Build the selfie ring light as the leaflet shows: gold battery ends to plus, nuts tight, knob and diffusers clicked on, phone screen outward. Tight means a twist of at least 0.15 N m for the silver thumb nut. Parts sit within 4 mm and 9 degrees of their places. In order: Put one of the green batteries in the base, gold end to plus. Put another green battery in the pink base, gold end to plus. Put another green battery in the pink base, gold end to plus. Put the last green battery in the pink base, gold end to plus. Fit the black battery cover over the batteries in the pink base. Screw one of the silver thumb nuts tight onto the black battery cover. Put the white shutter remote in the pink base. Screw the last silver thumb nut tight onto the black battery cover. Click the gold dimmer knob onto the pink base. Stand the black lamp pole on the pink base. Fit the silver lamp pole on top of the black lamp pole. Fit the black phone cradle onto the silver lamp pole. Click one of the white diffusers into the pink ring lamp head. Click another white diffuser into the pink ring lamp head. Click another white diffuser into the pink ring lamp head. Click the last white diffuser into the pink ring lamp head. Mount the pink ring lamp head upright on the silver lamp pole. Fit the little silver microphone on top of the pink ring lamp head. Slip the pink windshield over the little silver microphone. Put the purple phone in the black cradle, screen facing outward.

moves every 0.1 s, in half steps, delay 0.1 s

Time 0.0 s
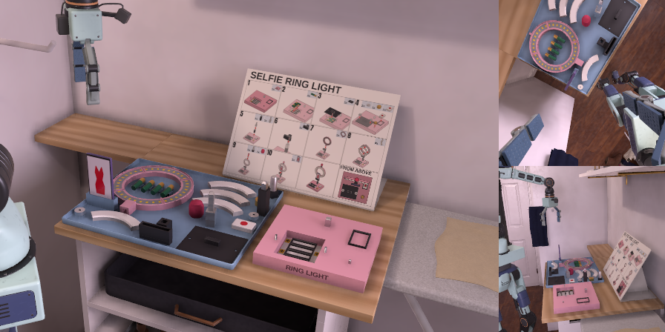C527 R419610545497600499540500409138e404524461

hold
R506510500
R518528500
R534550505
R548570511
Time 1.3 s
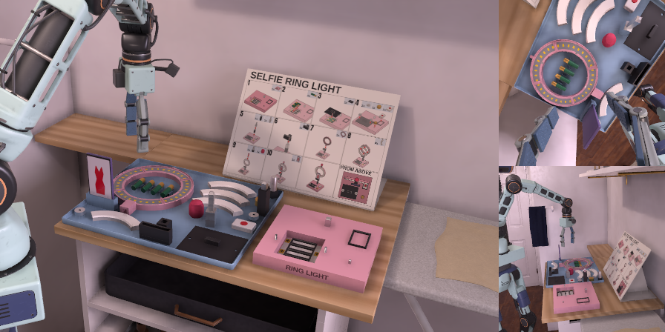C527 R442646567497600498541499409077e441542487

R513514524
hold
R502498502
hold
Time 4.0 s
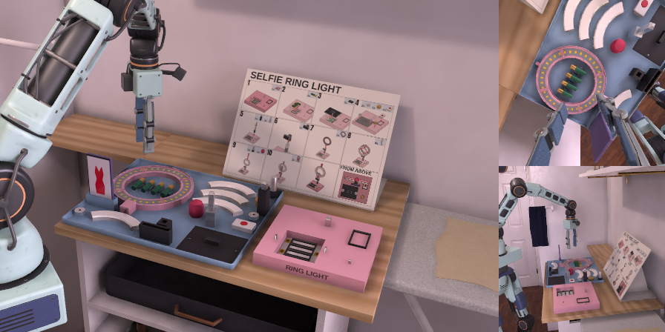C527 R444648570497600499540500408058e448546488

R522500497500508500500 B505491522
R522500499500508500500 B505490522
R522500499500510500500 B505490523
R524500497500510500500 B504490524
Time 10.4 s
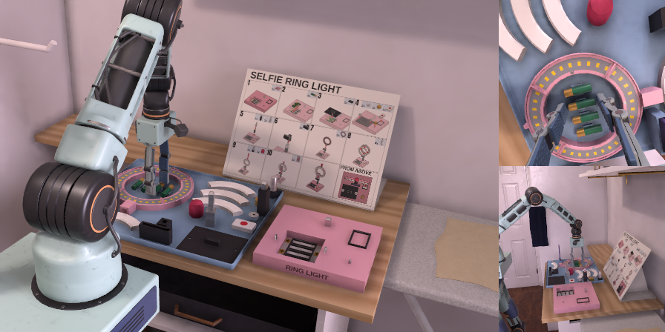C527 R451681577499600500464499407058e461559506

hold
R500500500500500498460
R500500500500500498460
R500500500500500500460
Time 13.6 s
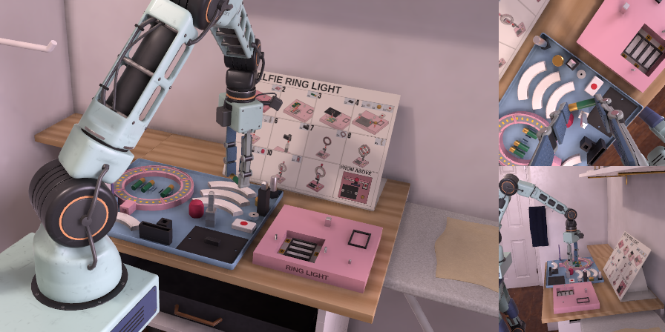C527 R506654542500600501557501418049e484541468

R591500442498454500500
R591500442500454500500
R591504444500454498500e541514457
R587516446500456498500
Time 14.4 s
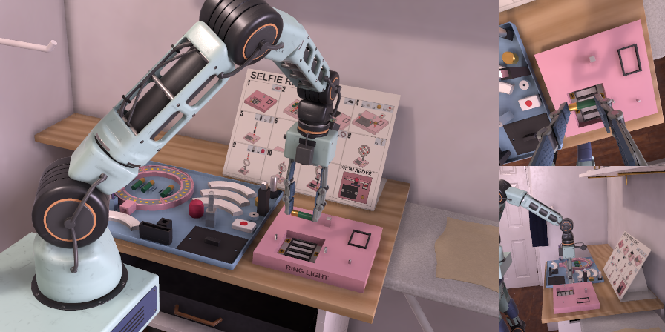C527 R540666520499600501593501463049e502550455

R504540498
R500520500
hold
hold
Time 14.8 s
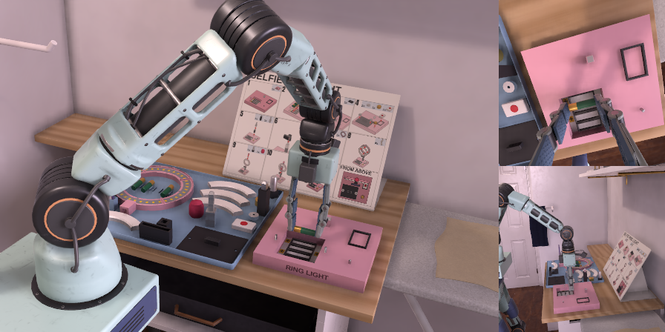C527 R540671520500600501593500464049e504552456

hold
R500512500
R502522502500498500500
R502528502
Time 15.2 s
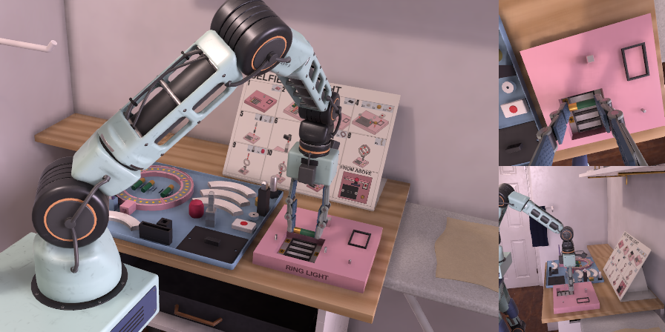C527 R540673520500600501593501464049e504553457

R500528500
R500524498
R500516500
hold
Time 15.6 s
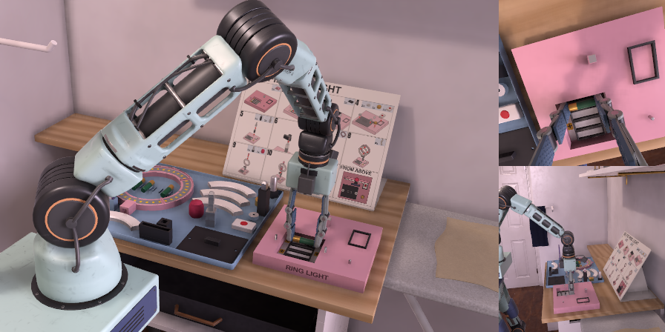C527 R540679520500600501594500465049e506556458

hold
hold
R500500500500500500510
R500500500500500500508
hold
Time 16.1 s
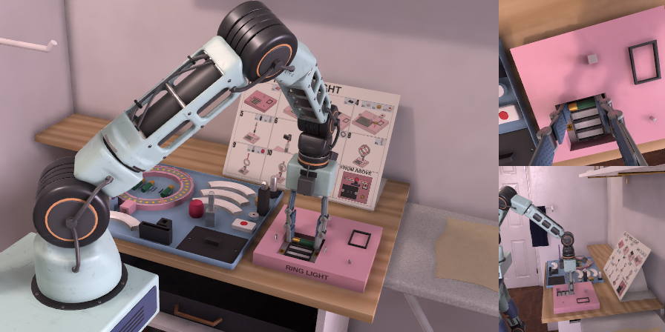C527 R540679520500600501594500465053e506556458

hold
hold
hold
hold
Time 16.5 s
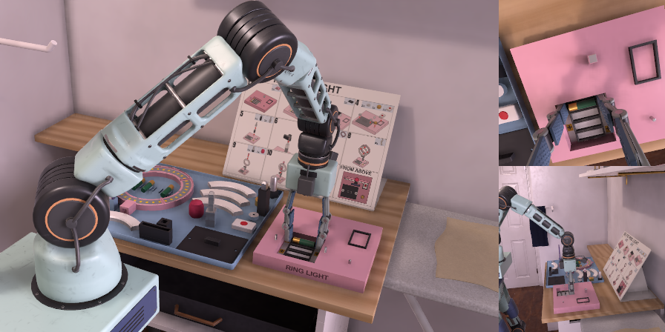C527 R540679520500600501594500465057e506556458

hold
R500480500
R500456500e490484484
R500426500
R494414502500504500500
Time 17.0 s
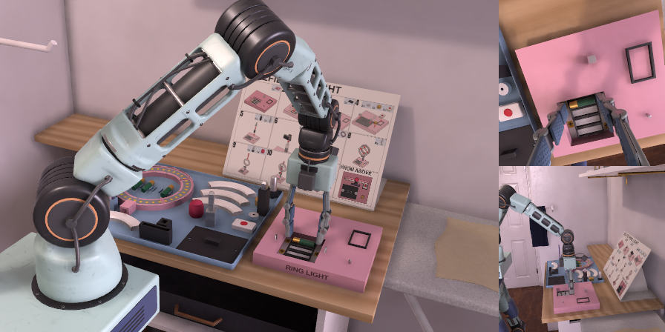C527 R540672520500600501594500465057e504552455

R470420521500518500500
R439442541500534502500
R419470552500544502500
R411492558498548500500
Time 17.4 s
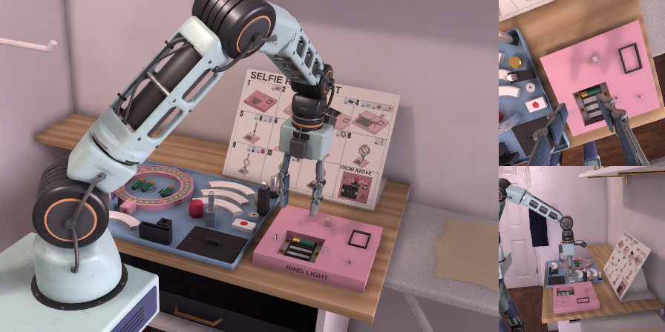C527 R531657526500600501586501449057e493544458

R409500560498550500500e465490543
R407500562500550502500
R409500560502550502500
R407500560500552500500
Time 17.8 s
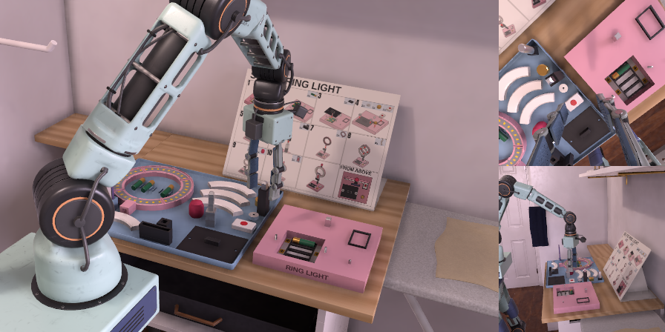C527 R511657539500600500561500421057e485542468

R407500560500552500500
R405500562500552500500
R409500560500550500500
R407500560502552500500e465508545
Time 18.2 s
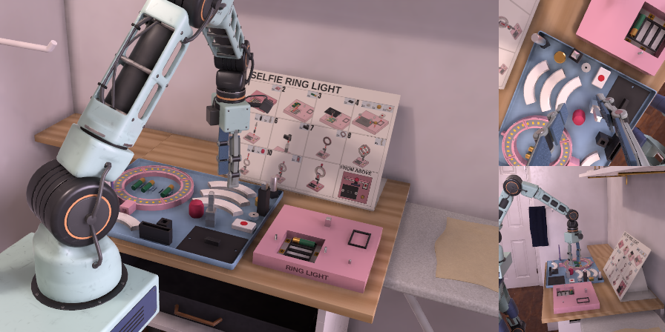C527 R491657552500600500526500403057e476542479

R407500560502552500500
R405502562502552502500
R407510560500552502500
R413522556500548500500
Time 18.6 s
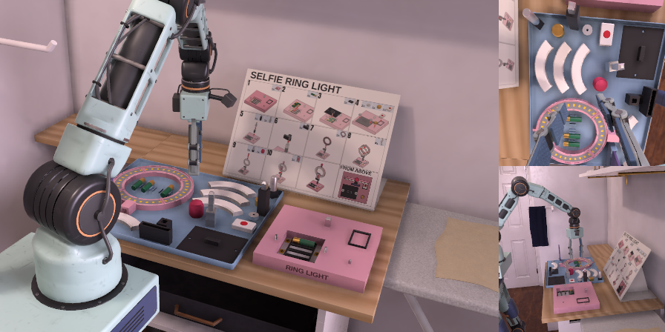C527 R470657566500600500488500401057e467545490

R433546542502536500500
R453564531502526500500
R480560514
R494544506502504500500e506520518
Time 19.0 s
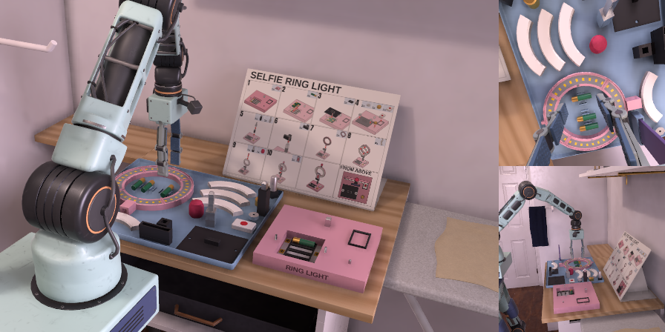C527 R457668574500600499464499407057e462552500

R500522500
hold
hold
hold
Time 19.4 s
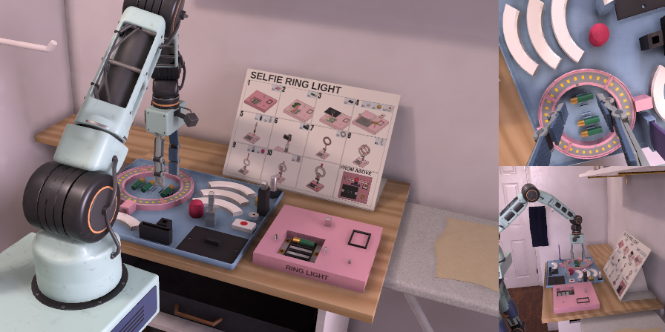C527 R457672574500600500463500407057e463553501

hold
R502512500500498500500
R502526500
R500534500500498500500
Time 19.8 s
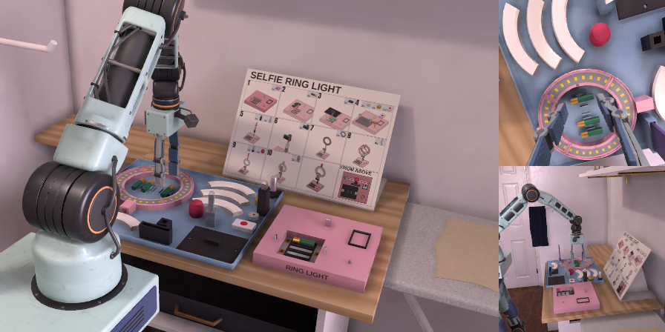C527 R457675574500600500464500407057e463554502

R500532500500498500500
R500526498
R500518500
hold
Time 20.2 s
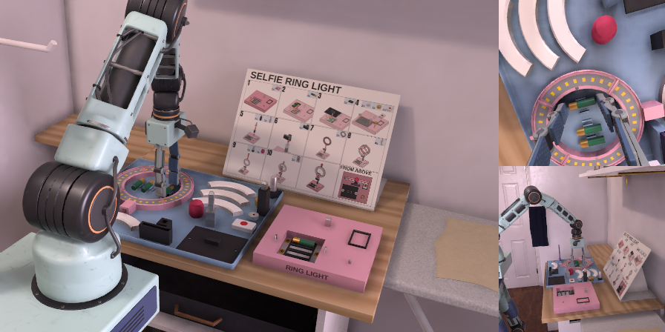C527 R457680574500600500465500407057e463557504

R500502500
R500500500500500500460
R500500500500500500460
R500500500500500500460
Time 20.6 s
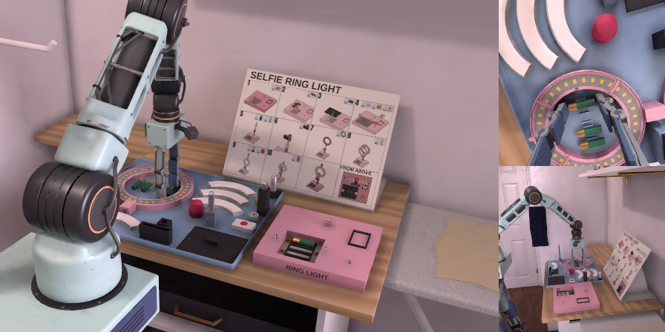C527 R457681574500600500465500407050e463557504

R500500500500500500490
R500500500500500500490
R500500500500500500490
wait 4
R500488500
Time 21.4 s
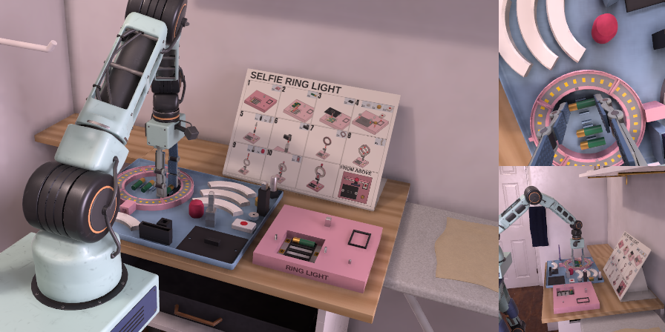C527 R457681574500600500465500407049e463557504

R500472500
R500456500
R502442498
R504420496500498500500
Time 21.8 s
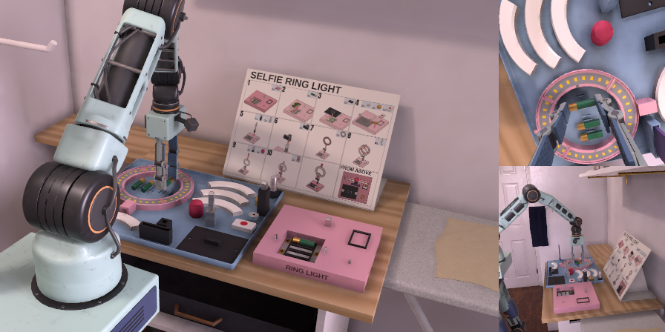C527 R457672574500600500465500406049e462553500

R512406490500492500500e505462458
R537420469498478500500
R565450447498464500500
R581476436498456502500
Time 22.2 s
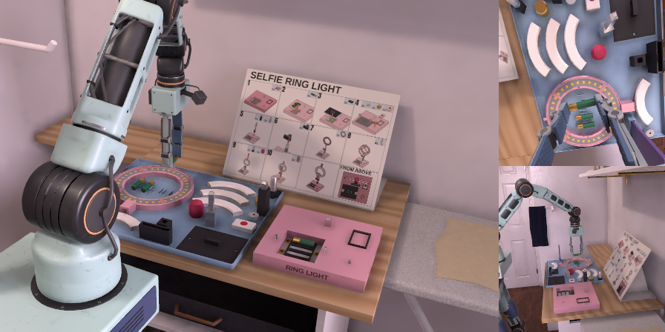C527 R465655568501600501480501402049e465544489

R586492430498452502500
R588502430498450500500
R588500430498450498500e539486447
R590500428498450500500
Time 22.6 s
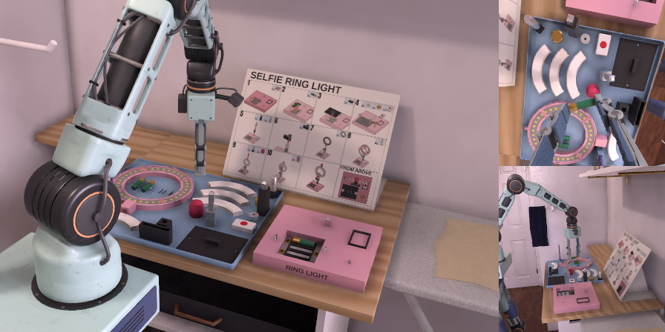C527 R484654553500600501517501401049e473540477

R588500430500450500500
R588500430500450500500
R588498430498450498500
R588500428498450500500
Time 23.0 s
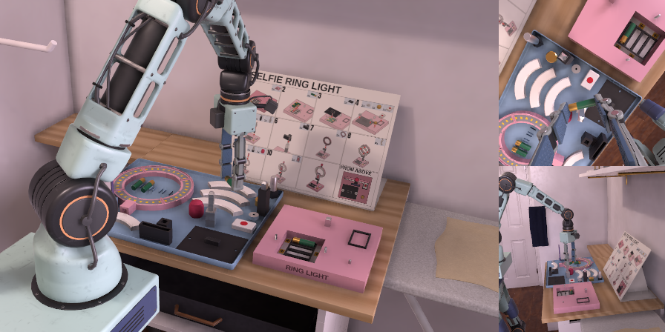C527 R503654537500600501552501414049e480538466

R588500430500450500500
R588500430500450500500e533504451
R588502430498450498500e537510453
R586514432498452498500
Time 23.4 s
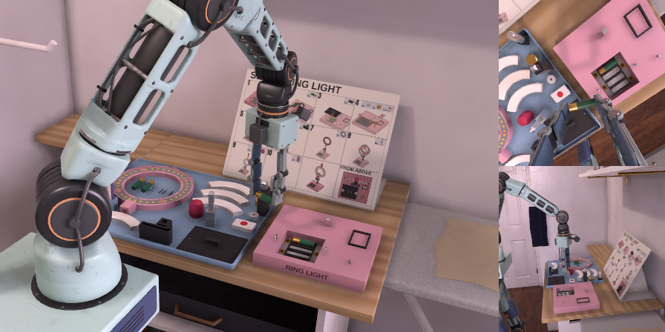C527 R522654522500600501579501439049e487538455

R581528436500454500500
R561552451500464500500
R539568469500478498500
R516564484498488498500
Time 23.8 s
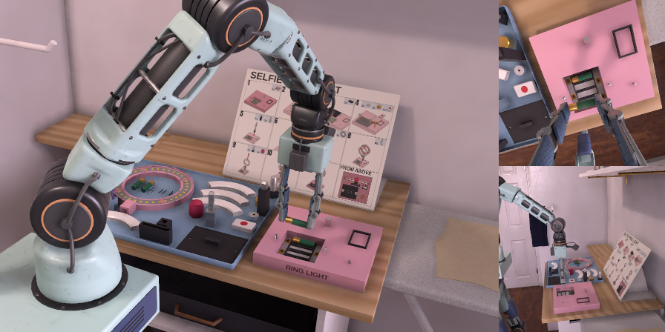C527 R536665511499600501593501462049e497544450

R504544494
R500522500500500498500
hold
hold
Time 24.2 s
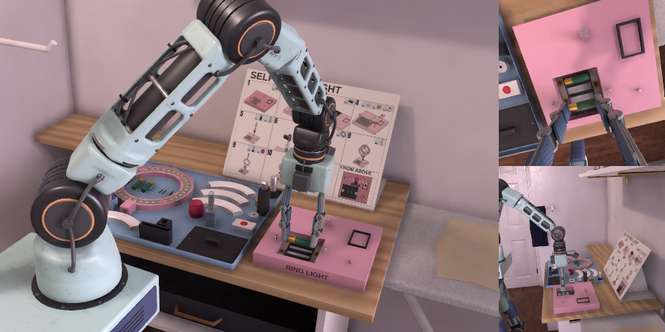C527 R536671510500600500593500464049e499547451

hold
R500510500500500498500
R500522500
R498530500498500498500
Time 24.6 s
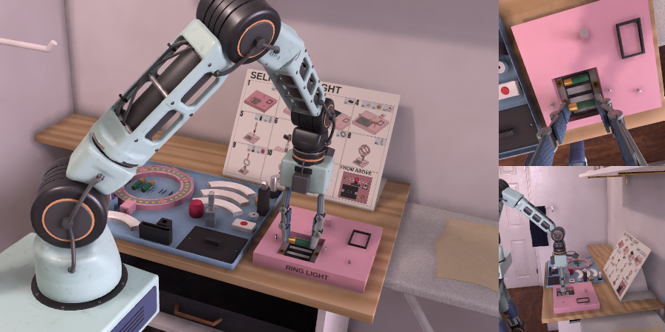C527 R536673510501600500593499464049e500547452

R500528500
R500522500
R500516500
hold
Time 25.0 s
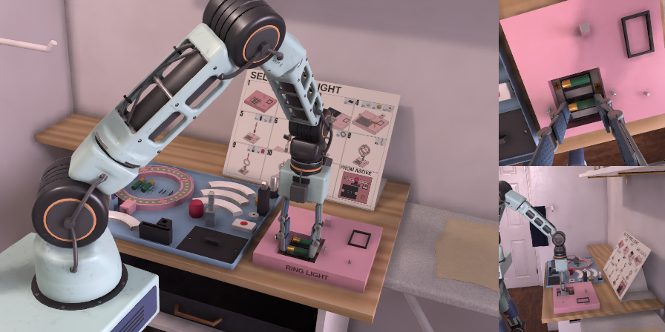C527 R536678510501600500593498464049e501549454

hold
hold
R500500500500500500510
R500500500500500500508
hold
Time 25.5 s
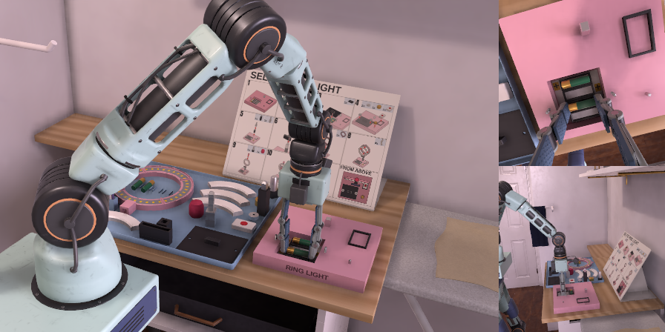C527 R536678510502600500593498464051e501549454

hold
hold
hold
R500480500
R500456500e484482482
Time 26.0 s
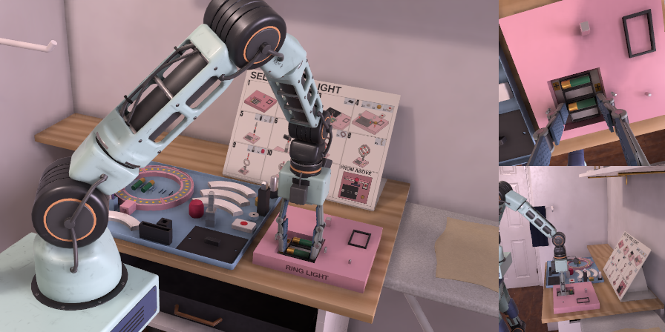C527 R536678510501600500593498464057e501549454

R498428500e473470473
R496412502500498500500
R484404514500492500500
R463414527500482502500
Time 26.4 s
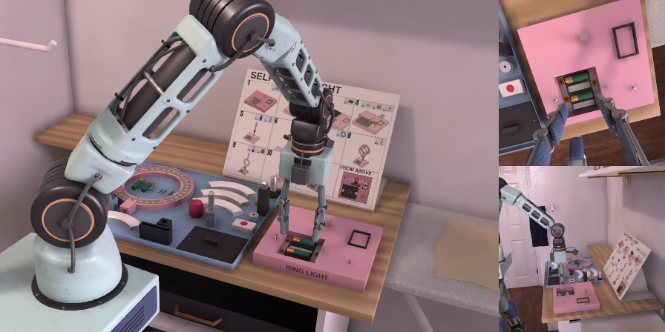C527 R536662511502600500594498465057e493541449

R439442547500470502500
R421476560498462502500
R410496568498456502500e491500526
R408500570500456500500e497504528
